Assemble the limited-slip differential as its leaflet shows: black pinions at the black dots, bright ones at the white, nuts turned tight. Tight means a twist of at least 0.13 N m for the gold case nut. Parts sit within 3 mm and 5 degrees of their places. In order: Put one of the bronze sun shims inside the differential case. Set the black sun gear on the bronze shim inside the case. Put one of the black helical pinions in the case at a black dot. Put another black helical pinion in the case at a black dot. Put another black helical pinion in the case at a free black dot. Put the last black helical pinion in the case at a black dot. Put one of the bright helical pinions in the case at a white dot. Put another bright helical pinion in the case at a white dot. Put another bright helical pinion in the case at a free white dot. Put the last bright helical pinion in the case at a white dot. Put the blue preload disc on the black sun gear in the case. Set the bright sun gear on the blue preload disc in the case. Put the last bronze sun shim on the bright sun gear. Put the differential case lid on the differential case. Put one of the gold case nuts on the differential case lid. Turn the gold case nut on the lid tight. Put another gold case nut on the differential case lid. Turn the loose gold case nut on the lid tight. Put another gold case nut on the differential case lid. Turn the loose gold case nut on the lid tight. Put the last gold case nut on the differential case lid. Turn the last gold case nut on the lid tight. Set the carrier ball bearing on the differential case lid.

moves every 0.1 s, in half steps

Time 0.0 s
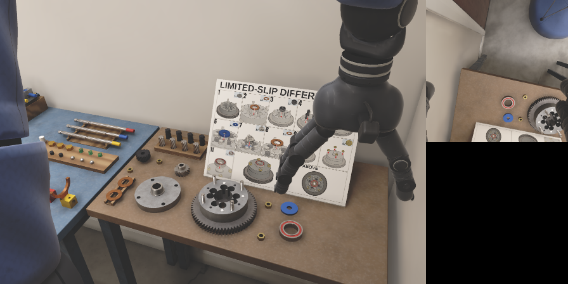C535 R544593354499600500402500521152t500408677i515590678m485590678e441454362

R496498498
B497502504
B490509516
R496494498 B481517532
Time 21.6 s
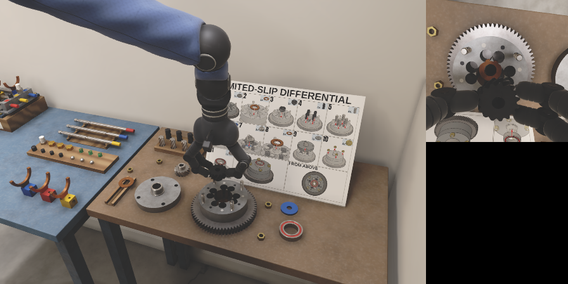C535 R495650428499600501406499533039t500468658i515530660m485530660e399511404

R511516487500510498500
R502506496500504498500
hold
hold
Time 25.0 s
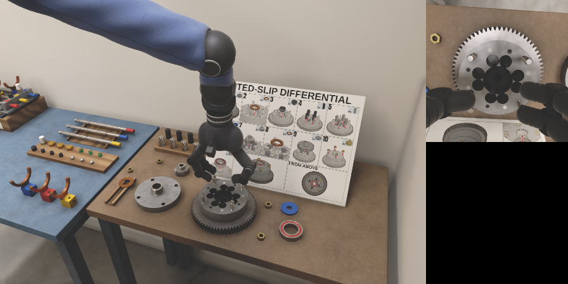C535 R497652426500600500407500537048t500464659i515534660m485534660e401513405

hold
Rt500494507i500507507m500507507
Rt500479516i500524516m500524516
Rt500462519i500543518m500543518
Rt500456512i500547511m500547511
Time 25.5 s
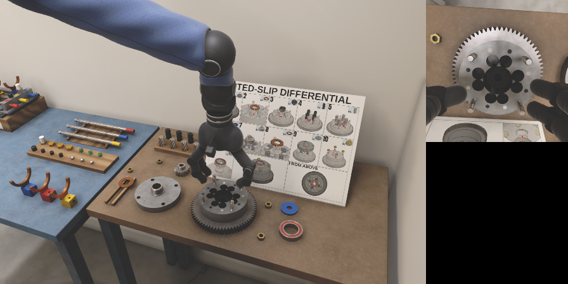C535 R497652426500600500407500537091t500444674i515558676m485557676e401513405

hold
Rt500480498i500515499m500515499
Rt500491498i500504499m500504499
hold
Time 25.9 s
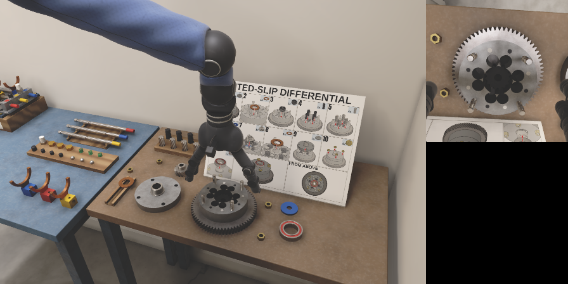C535 R497652426500600500407500537152t500410677i515590679m485590678e401513405

Rt500504500i500496500m500496500
R498492498t500512500i500488500m500488500
R496490500
R491488507t500510499i500490499m500490499
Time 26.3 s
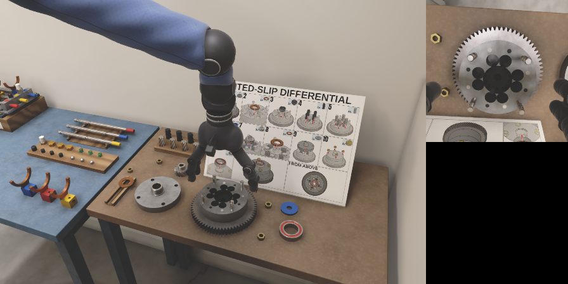C535 R497651426500600500407500537143t500417677i515582679m485582679e400513404

R485490512t500507499i500490499m500490499
R478492521t500506500i500489500m500489500
R475496525t500506500i500489500m500488500
R469498532t500506500i500488500m500487500
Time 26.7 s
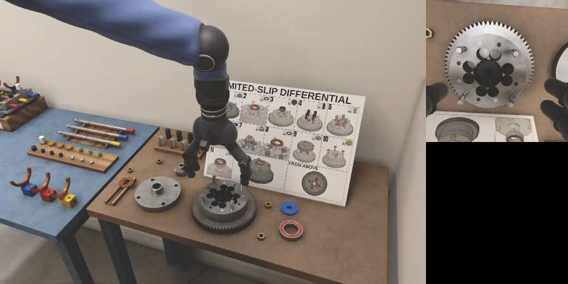C535 R493650431500600500407500537118t500427677i515568678m485567678e397512404

R466500536t500507500i500489500m500488500
R460502541t500508500i500488500m500488500e490506503
R457504545t500508500i500488500m500488500
R457506545t500509500i500488500m500488500
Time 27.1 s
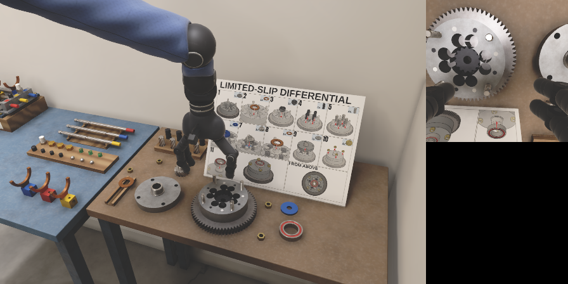C535 R485652439500600500407500537095t500436677i515554678m485553678e393513404

R457506547500498500500t500509500i500488500m500488500
R455508545500490500500t500509500i500488500m500488500
R457506545502478500500t500509500i500488500m500488500
R455506545502468500500t500509500i500488500m500488500
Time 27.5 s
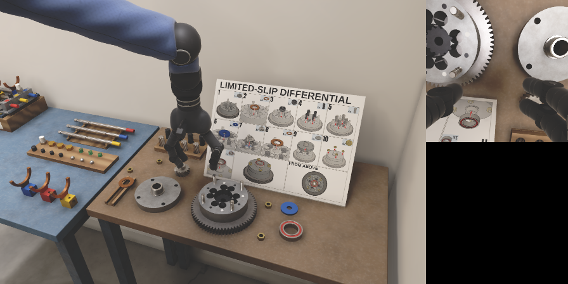C535 R478653448500600499405500532074t500445677i515542678m485541678e387516405

R457506547502460500500t500511500i500488500m500488500
R455506547500456500500t500512500i500488500m500488500
R459506547500456500500t500512500i500488500m500489500
R461506549500456502500t500512500i500494500m500495500
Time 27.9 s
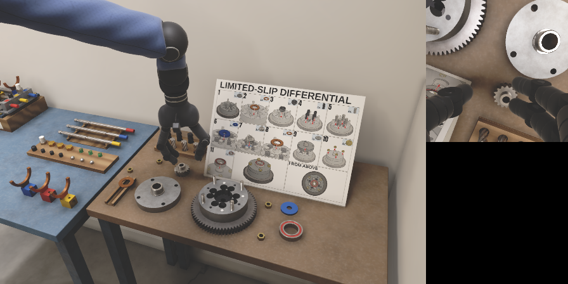C535 R468656460500600499400500500043t500460677i515526678m485525678e382521406

R466506552502454502500t500513500i500495500m500496500
R472506555502452500500t500513500
R476504559502450500500t500501499i500497499
R485500560502450500500t500504499i500495499m500495499
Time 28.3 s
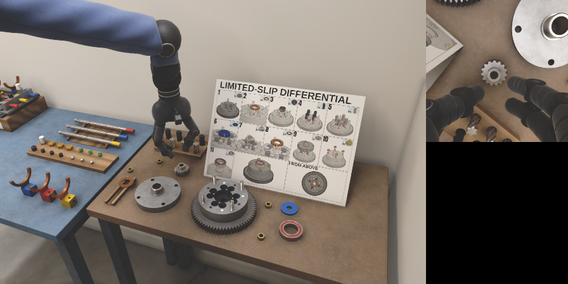C535 R462657470500600500405500470026t500473677i515522678m485522678e380528409

R495500561502452500500i500499500m500499500
R505500560502454500500t500508499i500497499m500497499
R511500559500454500500t500510497i500495498m500495498
R517496559502454500500t500499500i500501500m500501500
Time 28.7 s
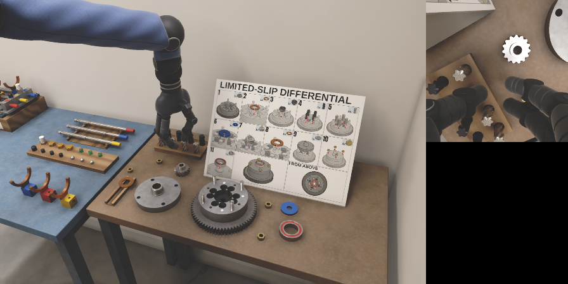C535 R462658484500600499421500439020t500477676i515519677m485519678e386535412

R521496558502456502500t500499501i500503501m500503501
R520496554502460502500
R519496548502464500500
R517496540502470500500
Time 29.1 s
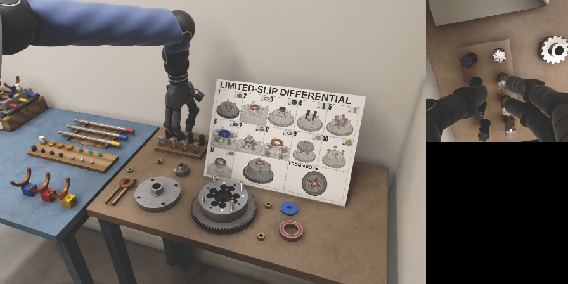C535 R466659496500600499443499418021t500477676i515520678m485520678e398542415

R512494535502474500500
R513494529502478500500
R508496521502482500500
R506496513502488500500
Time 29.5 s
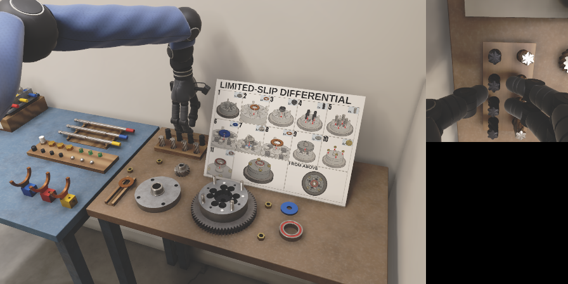C535 R470658504500600499461500408021t500477676i515520678m485521678e406546416

R501496508502492500500
R500496504
hold
hold
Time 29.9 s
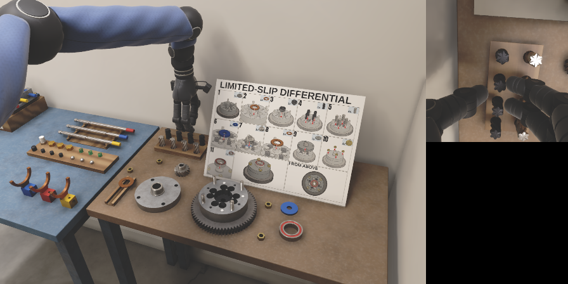C535 R470658506500600500464500407021t500477676i515520678m485521678e408547416

hold
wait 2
R497494494
hold
R498496496
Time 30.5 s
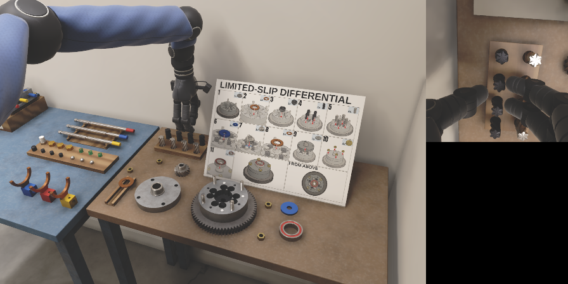C535 R470658506500600500464500407021t500477676i515520678m485521678e407547416

hold
hold
R498514496
R498532498
